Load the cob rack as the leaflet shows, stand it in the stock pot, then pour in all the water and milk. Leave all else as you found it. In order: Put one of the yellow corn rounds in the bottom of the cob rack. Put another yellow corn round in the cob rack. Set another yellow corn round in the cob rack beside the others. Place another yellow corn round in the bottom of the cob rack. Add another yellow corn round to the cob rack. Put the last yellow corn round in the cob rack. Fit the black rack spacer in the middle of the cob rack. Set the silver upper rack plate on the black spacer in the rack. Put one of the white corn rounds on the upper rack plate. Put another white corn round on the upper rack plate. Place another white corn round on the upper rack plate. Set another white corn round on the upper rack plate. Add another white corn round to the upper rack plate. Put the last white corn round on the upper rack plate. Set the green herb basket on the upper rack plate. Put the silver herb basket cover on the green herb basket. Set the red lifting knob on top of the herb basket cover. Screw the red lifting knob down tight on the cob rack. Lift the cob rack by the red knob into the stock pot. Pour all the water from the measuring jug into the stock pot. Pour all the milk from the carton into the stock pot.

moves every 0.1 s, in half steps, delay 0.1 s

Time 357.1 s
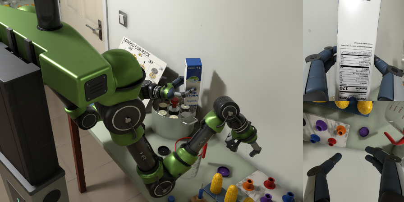C536 R593713471519594528417500556058t500462646i512536647m488537646e510721439 L552697561593462501504507400061t500543645i512464646m488464646e431719526

hold
hold
hold
hold
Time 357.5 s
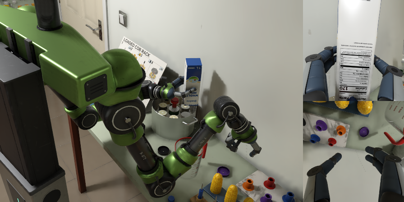C536 R593713471519594528417500556058t500462646i512536647m488537646e510721439 L552697561593462501504507400061t500543645i512464646m488464646e431719526

hold
hold
hold
hold
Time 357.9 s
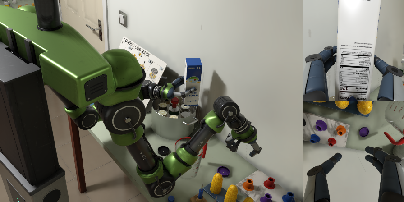C536 R593713471519594528417500556058t500462646i512536647m488537646e510721439 L552697561593462501504507400061t500543645i512464646m488464646e431719526

hold
hold
hold
hold
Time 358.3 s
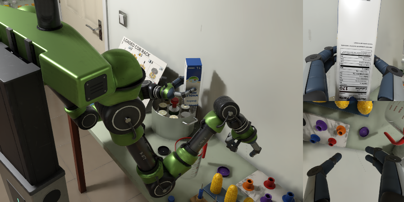C536 R593713471519594528417500556058t500462646i512536647m488537646e510721439 L552697561593462501504507400061t500543645i512464646m488464646e431719526

hold
hold
hold
hold
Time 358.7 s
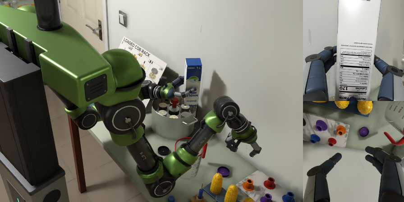C536 R593713471519594528417500556058t500462646i512536647m488537646e510721439 L552697561593462501504507400061t500543645i512464646m488464646e431719526

hold
hold
hold
L498500482513500500500
